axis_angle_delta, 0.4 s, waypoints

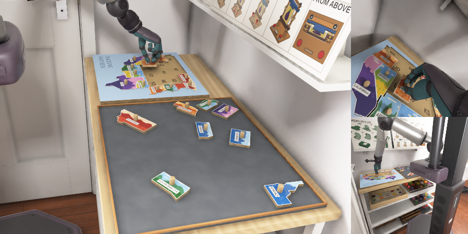R 594 291 55, 5 -1 -100, 100 -8 5, 4, tips 15 38 124, 24 58 125, 7 56 125, -11 43 56, -22 42 51. Base. Camera 165 -879 511, 37 79 -49, 92 -39 6

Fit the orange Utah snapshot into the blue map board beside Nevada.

position: 0.3 1.3 -1.1; rotation: 0.59 -0.25 -0.77 0.7; gripper: 0.0; thumb: 0.1 0.9 -0.3; index: -0.1 -0.5 -0.2; middle: 0.0 -0.5 -0.2; ring: 0.0 0.0 0.0; little: 0.1 -0.1 0.1
base: 0.0 0.0 0.0
